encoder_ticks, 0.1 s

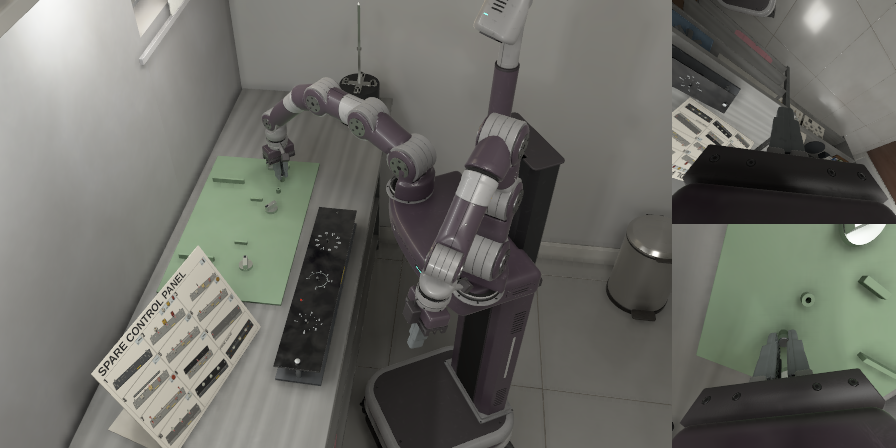R joints 61 67 9 59 0 45 18, 311 -649 859, -1 1 -100, 98 18 -1, 14. L joints 37 -11 8 131 11 43 -45, 291 327 1146, 21 0 -98, 1 100 0, 0. Torso joints 761. Base. Camera 712 1081 2309, -23 -68 -69, -94 35 -3
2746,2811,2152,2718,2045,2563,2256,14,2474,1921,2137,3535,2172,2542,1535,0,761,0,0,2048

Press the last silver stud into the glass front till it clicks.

2745,2779,2157,2743,2044,2563,2252,0,2476,1922,2137,3534,2173,2542,1532,0,761,0,0,2048
